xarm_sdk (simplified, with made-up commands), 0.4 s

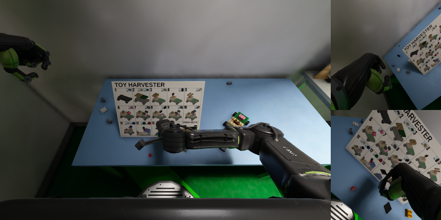R 350 16 857, 0 0 -100, 97 24 0, 16, tips 15 23 124, 15 64 125, 7 44 64, -10 41 57, -22 41 52. L 403 360 1168, -1 -1 -100, -99 17 0, 12, tips 17 -28 106, 17 -66 107, 6 -44 74, -10 -40 66, -21 -39 59. Base. Head 0 54. Camera 95 2 1417, 59 0 -81, 0 -100 0
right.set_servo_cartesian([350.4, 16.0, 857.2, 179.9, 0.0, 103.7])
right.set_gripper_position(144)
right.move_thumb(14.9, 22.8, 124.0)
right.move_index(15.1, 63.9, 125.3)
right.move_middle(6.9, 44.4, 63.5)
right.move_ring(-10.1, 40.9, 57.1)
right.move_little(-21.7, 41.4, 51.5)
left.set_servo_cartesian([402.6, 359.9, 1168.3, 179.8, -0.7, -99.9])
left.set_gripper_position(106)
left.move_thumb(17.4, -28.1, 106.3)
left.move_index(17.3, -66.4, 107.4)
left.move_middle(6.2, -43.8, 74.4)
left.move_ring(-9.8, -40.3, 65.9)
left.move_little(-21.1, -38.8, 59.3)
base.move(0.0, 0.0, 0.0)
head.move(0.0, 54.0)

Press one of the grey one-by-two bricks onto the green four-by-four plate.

right.set_servo_cartesian([377.1, -84.6, 864.9, 179.9, 0.4, 89.8])
right.set_gripper_position(9)
right.move_thumb(16.8, 38.8, 120.6)
right.move_index(17.9, 48.8, 120.9)
right.move_middle(6.9, 44.6, 63.3)
right.move_ring(-10.5, 41.1, 57.0)
right.move_little(-21.5, 41.6, 51.0)
left.set_servo_cartesian([402.4, 360.3, 1167.9, 179.7, -0.6, -99.9])
left.move_thumb(17.7, -28.0, 106.3)
left.move_index(17.1, -66.2, 107.2)
left.move_middle(6.2, -43.9, 74.6)
left.move_ring(-9.9, -40.4, 65.8)
left.move_little(-20.7, -38.8, 59.3)
base.move(-0.1, 0.0, 0.0)
